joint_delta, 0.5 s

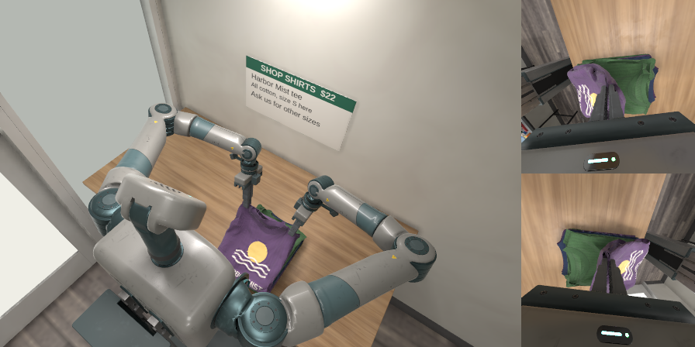R joints 86 36 -100 110 -80 76 -18, 489 -118 256, -26 14 -95, -96 0 26, 6. L joints 84 34 -97 109 -81 78 -16, 488 102 256, -26 -14 -95, 96 -1 -26, 5. Torso joints 936. Base. Camera -72 -304 1319, 53 33 -78, 57 -82 4

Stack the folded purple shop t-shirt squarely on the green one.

R458461499363531517400499 L461461498361530516397495
